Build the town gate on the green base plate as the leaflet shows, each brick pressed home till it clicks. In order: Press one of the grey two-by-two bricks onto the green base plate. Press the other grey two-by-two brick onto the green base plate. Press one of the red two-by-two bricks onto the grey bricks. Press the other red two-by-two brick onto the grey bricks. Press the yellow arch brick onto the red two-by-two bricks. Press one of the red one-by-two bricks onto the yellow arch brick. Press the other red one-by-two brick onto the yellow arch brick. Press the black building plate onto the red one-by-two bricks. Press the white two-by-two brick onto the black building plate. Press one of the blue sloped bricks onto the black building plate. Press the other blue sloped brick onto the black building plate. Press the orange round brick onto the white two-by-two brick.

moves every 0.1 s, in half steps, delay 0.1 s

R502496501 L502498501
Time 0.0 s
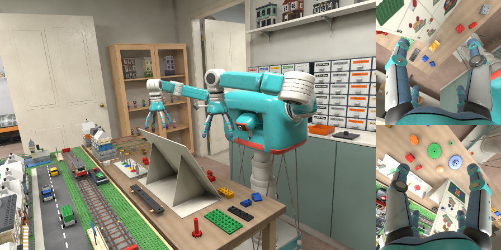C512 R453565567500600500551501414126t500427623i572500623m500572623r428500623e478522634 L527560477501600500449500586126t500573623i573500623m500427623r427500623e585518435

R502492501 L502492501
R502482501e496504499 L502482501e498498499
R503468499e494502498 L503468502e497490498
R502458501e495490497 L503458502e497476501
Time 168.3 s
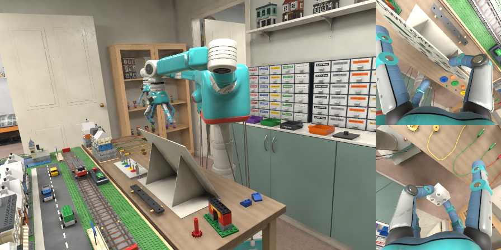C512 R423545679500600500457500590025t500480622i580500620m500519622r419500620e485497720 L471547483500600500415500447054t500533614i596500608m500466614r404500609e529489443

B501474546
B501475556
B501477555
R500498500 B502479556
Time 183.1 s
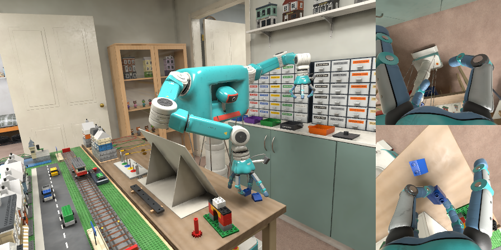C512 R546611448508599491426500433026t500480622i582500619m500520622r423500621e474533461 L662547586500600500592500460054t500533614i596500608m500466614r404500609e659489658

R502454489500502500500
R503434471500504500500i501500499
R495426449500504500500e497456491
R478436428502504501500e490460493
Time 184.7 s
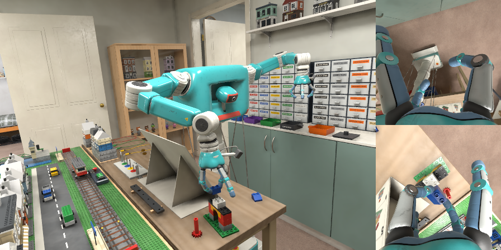C512 R514592423506599490417500444026t500480622i579500620m500520622r424500622e453516463 L662547586500600500592500460054t500533614i596500608m500466614r404500609e659489658

R502530533
R501518513
R501506506
hold
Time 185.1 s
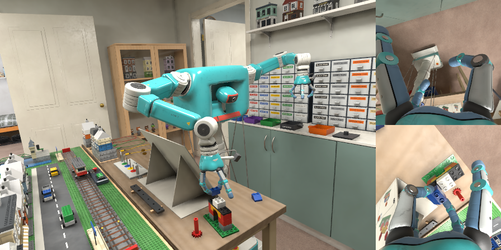C512 R515597430506599490416500445026t500480622i579500620m500520622r424500622e451517464 L662547586500600500592500460054t500533614i596500608m500466614r404500609e659489658

R500498500
hold
hold
R498504503
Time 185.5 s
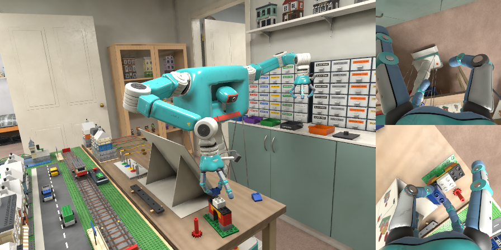C512 R515598430506599490416500445026t500480622i579500620m500520622r424500622e451518464 L662547586500600500592500460054t500533614i596500608m500466614r404500609e659489658

R497510505500498500500
R497518505
R498522503
R500518500
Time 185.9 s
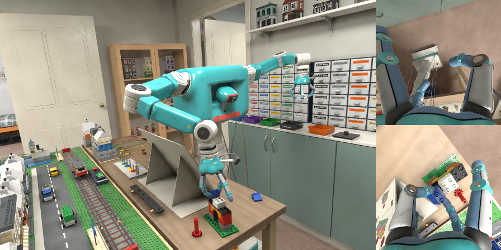C512 R514601430506599491417500445026t500480622i579500620m500520622r424500622e451519464 L662547586500600500592500460054t500533614i596500608m500466614r404500609e659489658

R502512497
R499508497
R498506499
R499510502
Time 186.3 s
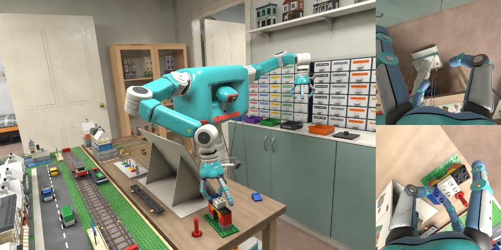C512 R515604430506599491417500445026t500480622i579500620m500520622r424500622e452521464 L662547586500600500592500460054t500533614i596500608m500466614r404500609e659489658

R499514502
R499516502
R499522502
hold
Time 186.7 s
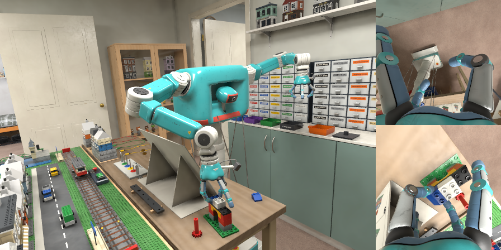C512 R515605430506599490417500445026t500481622i579500620m500520622r424500622e453522464 L662547586500600500592499460054t500533614i596500608m500466614r404500609e659489658

R499516502
hold
hold
R499518502
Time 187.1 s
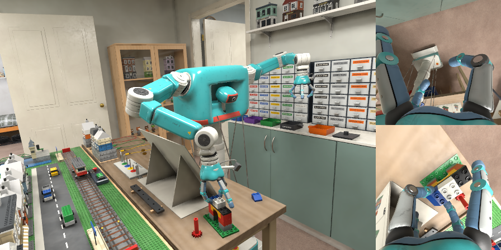C512 R515606430506599490417500445025t500481621i579500620m500520621r424500622e453523464 L662547586500600500592499460054t500533614i596500608m500466614r404500609e659489658

R499520502
hold
hold
R499510502t500516492i499500500m500475487
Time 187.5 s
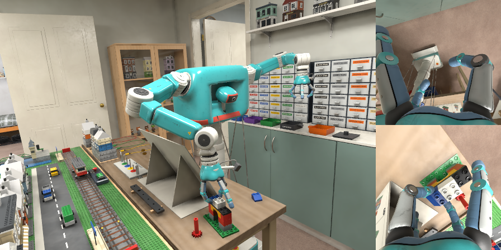C512 R515606430506599490417500445025t500481621i579500620m500520621r424500622e453523464 L662547586500600500592499460054t500533614i596500608m500466614r404500609e659489658

R499500502t500506498m500491497
R499498502t500499500i501500500m500500501
R499496502t500498500i501500500m500501500
R499492502t500497500m500502500
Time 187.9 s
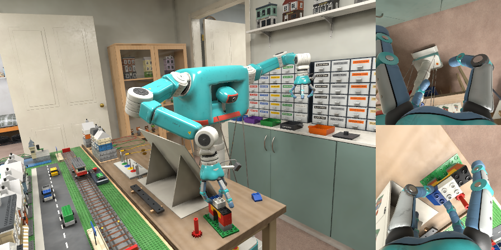C512 R515606430506599490417500445029t500479622i580500620m500522622r424500622e453522464 L662547586500600500592500460054t500533614i596500608m500466614r404500609e659489658

R501486498t500497499m500503499
R505470484t500494500i508500495m500506500r490500495
R511458469500494500500t500494501i512500492m500506501r486500492
R522452445499474502500i512500492r485500490
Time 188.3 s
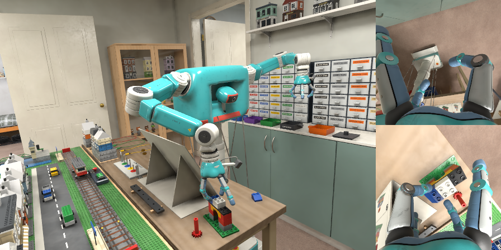C512 R516601427506599491417500444038t500474621i583500618m500526622r419500620e453521464 L662547586500600500592500460054t500533614i596500608m500466614r404500609e659489658

R534450427498452499500t500498501i509500493r490500493
R544450419498440499500t500499501i506500495r492500494
R553450420498438499500m500501501
R562450428497438501500i503500497
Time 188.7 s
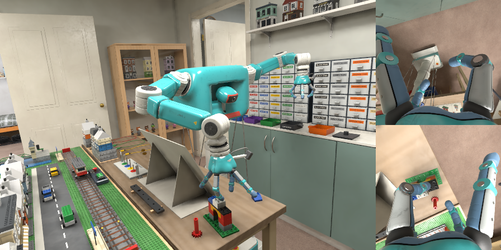C512 R524591412509599493442500418045t500471623i593500611m500529623r405500610e462521461 L662547586501600500592500460054t500533614i596500608m500466614r404500609e659489658

R570450441497438501500i503500497r499500499
R581450465498438499500
R588452491500438500500
R587456517499438502500r498500498e586480504
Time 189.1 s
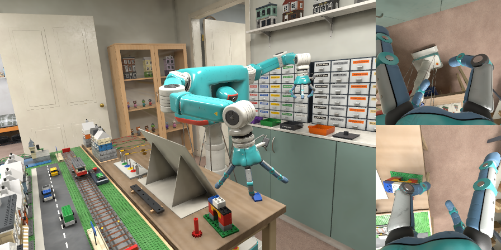C512 R541581402512599499485500401046t500471623i594500611m500530623r405500610e485520457 L662547586500600500592500460054t500533614i596500608m500466614r404500609e659489658

R584460539497438501500r498500498e560478504
R580466557498438499500e538484504 L499498502
R573472570500438500500e528488504
R566476577500440500500
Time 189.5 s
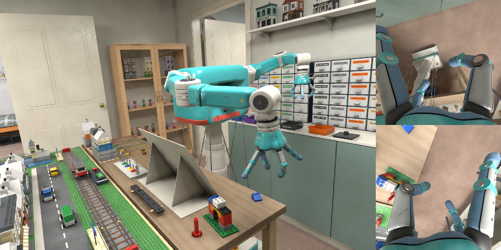C512 R559573411511599504532500405046t500471623i594500611m500530623r405500610e499516458 L662547586500600500592500460054t500533614i596500608m500466614r404500609e659489658

R559482585500440500500
R548490591501440498500
R536498598501438498500
R515512601500438500500
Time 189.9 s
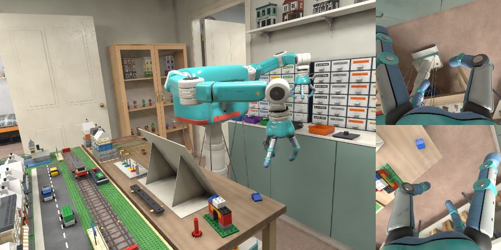C512 R571571430509599508571500429046t500471623i594500611m500530623r405500610e502515459 L662547586500600500592500460054t500533614i596500608m500466614r404500609e659489658

R494526597500440500500
R473544585503440499500e462520496
R459558573503440499500
R454574556500440500500
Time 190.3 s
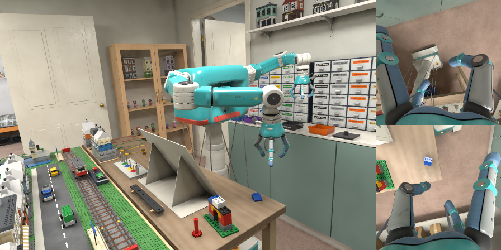C512 R569578450504599511595500469046t500471623i594500611m500530623r405500610e497519458 L662547586500600500592500460054t500533614i596500608m500466614r404500609e659489658

R456584541500440500500
R463588526500448500500
R475588517500460500500
R483574511500478500500
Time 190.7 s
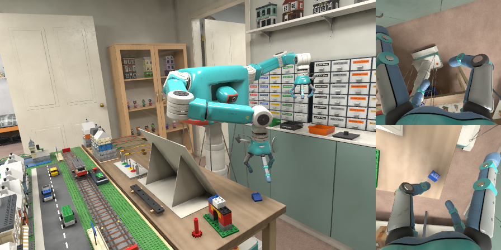C512 R560597458499599512599500510046t500471623i594500611m500530623r405500610e491527459 L662547586500600500592500460054t500533614i596500608m500466614r404500609e659489658

R492552504
R497526501
R500506500500500500500
hold
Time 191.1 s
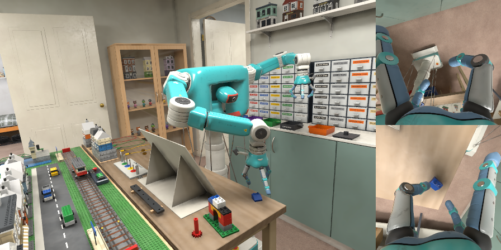C512 R559607459498599512599500517046t500471623i594500611m500530623r405500610e491534461 L662547586500600500592500460054t500533614i596500608m500466614r404500609e659489658

R499498502
hold
hold
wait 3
R497516501
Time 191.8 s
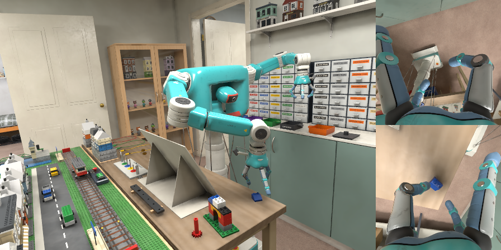C512 R559607459498599512599500517046t500471623i594500611m500530623r405500610e491534461 L662547586500600500592500460054t500533614i596500608m500466614r404500609e659489658

R497536501
R499546502e509520508
R500544500e511520509
R499540502e511520509
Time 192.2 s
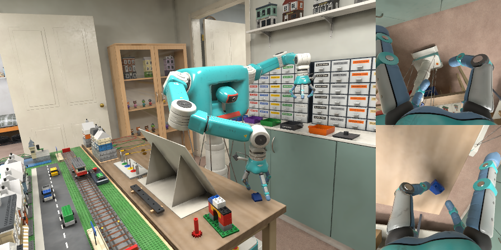C512 R558614459498599512599500517046t500471623i594500611m500530623r405500610e492537462 L662547586500600500592500460054t500533614i596500608m500466614r404500609e659489658

R499532502m500499500
R500520500t500506498i502500498m500492497r499500499
R500512500t500503500m500497500r498500498
R499504502t500506498m500491497r499500499
